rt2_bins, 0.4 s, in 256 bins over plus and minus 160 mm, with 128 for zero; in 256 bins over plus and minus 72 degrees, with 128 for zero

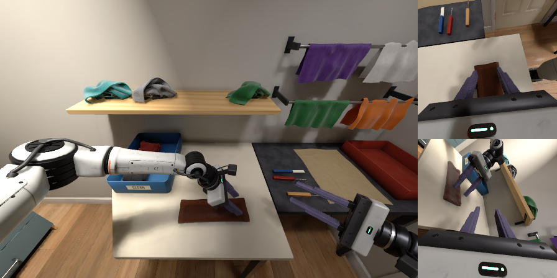R 396 -276 177, 67 73 -15, 48 -27 83, 45. L 424 -105 63, 1 -55 -83, -100 -2 0, 58. Base. Head 0 38. Camera 157 0 576, 79 0 -61, 0 -100 0

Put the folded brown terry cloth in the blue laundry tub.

0 115 126 134 136 116 128 165 127 111 116 125 128 128 140 128 128 128 128 128
